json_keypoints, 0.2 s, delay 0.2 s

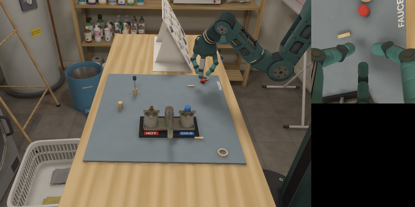R 443 -24 91, 0 0 -100, -84 54 0, 31, tips 0 -24 152, 20 12 152, -21 12 152. Base. Camera 390 1001 680, 19 -78 -60, -97 -25 1
{"arm": {"points": [443.5, -24.1, 210.9, 464.7, -37.2, 90.8, 422.1, -9.8, 90.9], "thumb": [0.0, -23.7, 152.5], "index": [20.3, 11.7, 152.0], "middle": [-20.6, 11.9, 152.2]}, "base": [0.0, 0.0, 0.000]}

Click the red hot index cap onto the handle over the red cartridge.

{"arm": {"points": [439.4, -81.2, 175.1, 458.3, -97.2, 55.0, 419.6, -64.1, 55.2], "thumb": [0.0, -23.8, 152.5], "index": [19.8, 12.1, 152.2], "middle": [-19.9, 11.2, 152.3]}}
